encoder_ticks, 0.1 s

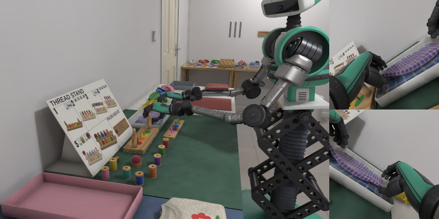R joints 27 16 -28 80 -16 -20 43, 670 -123 49, 61 13 -78, 77 10 63, 29, tips 15 25 124, 21 69 125, 4 69 125, -12 69 122, -28 71 110. L joints 31 10 -32 73 -29 -22 55, 685 73 50, 62 -13 -77, -77 9 -63, 29, tips 15 -25 124, 21 -69 125, 4 -69 125, -12 -70 122, -27 -71 109. Torso joints 254. Base. Camera 331 1307 496, 21 -93 -30, -97 -22 1
2351,2235,1734,2957,1865,1819,2541,29,15,25,124,21,69,125,4,69,125,-12,69,122,-28,71,110,2403,2165,1689,2882,1713,1800,2675,29,15,-25,124,21,-69,125,4,-69,125,-12,-70,122,-27,-71,109,254,0,0,2048

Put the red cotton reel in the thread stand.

2323,2251,1736,3014,1870,1793,2538,33,15,23,124,21,71,125,4,71,125,-12,71,122,-28,73,110,2375,2186,1682,2945,1729,1770,2664,33,15,-23,124,21,-71,125,4,-71,125,-12,-72,122,-27,-73,109,254,0,0,2048
